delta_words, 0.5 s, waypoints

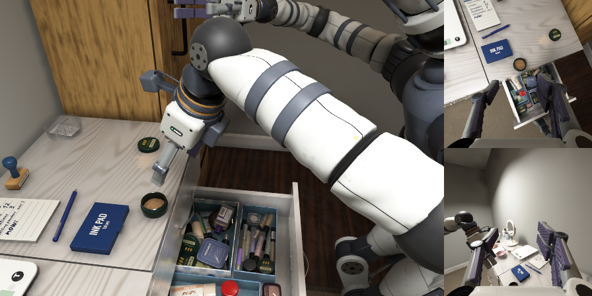R -49 177 687, -65 -19 -74, -76 11 64, 74. L -75 347 431, -32 90 28, 47 -10 87, 72. Camera 812, 0 60 80, 100 -1 0

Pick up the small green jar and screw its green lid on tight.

R left 32 down 39 near 5 tipnear 18 cw 2 tipleft 21 L left 41 down 104 away 53 tipnear 7 ccw 20 tipright 3
